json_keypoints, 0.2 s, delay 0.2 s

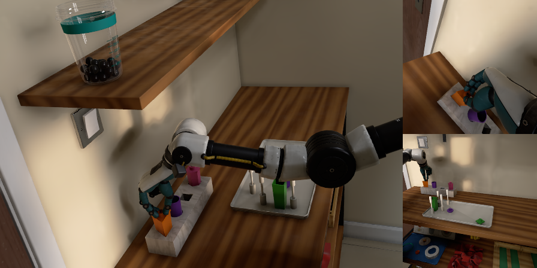R 727 -139 115, 0 0 -100, 98 19 0, 8, tips 14 34 124, 23 57 125, 6 57 124, -10 43 56, -22 42 51. Base. Camera 330 637 758, 28 -84 -46, -96 -25 -14
{"arm": {"points": [727.5, -138.6, 235.3, 713.7, -141.3, 115.3, 741.1, -136.0, 115.2], "thumb": [14.2, 34.0, 123.9], "index": [23.5, 56.7, 124.8], "middle": [5.5, 57.1, 124.2], "ring": [-10.0, 42.6, 55.6], "little": [-21.8, 41.6, 50.9]}, "base": [0.0, 0.0, 0.000]}

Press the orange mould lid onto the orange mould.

{"arm": {"points": [728.8, -139.3, 246.8, 717.3, -141.2, 127.0, 736.9, -137.3, 126.7], "thumb": [15.1, 49.5, 118.9], "index": [22.0, 49.5, 122.3], "middle": [5.5, 50.8, 121.8], "ring": [-10.5, 42.1, 55.7], "little": [-21.3, 41.6, 50.9]}, "base": [0.0, 0.1, 0.000]}
